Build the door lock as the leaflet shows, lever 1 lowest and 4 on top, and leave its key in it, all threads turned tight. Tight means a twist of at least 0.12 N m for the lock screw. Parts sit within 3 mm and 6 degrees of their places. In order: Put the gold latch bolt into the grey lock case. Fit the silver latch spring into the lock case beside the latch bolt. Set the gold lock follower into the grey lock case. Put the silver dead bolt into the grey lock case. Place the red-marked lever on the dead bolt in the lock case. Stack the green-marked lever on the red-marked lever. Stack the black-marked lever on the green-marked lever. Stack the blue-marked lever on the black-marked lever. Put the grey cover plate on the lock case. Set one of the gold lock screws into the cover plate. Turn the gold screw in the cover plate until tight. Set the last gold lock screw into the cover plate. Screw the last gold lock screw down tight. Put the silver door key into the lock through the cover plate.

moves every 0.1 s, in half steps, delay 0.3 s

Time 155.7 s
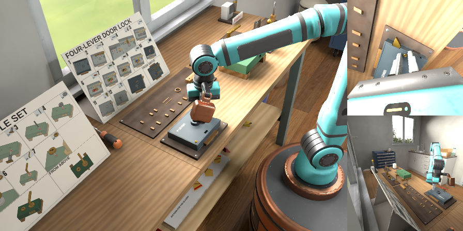C541 R517711494500600500599500517016

R502498500500374500484
R502498500500450500500
R502498498500538500500
R502498500500608500500
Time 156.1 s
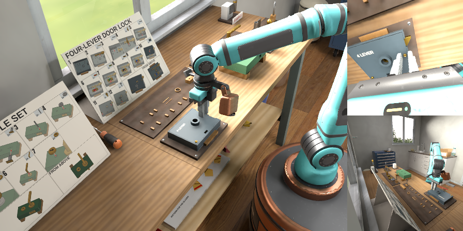C541 R517711494500600500554500584016

R502498500500634500500
R502498500500638500500
R502498500500638500500
R502498500500636500500
